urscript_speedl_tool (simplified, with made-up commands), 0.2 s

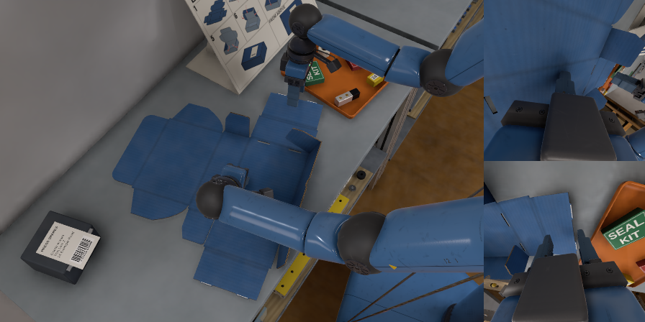R 104 969 813, -5 99 -13, 34 14 93, 50. L -38 1003 576, 22 75 62, 26 -66 70, 0. Base. Camera 1818, -3 85 53, 100 4 0

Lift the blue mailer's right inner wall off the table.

right: speedl(in_tool([-0.002, 0.027, 0.082, 0.16, 0.02, -0.01]), a=5)
right: rq_move(120)
left: speedl(in_tool([0.000, 0.000, 0.000, 0.00, 0.00, 0.00]), a=5)
left: rq_move(255)
set_base([0.000, 0.000, 0.00])
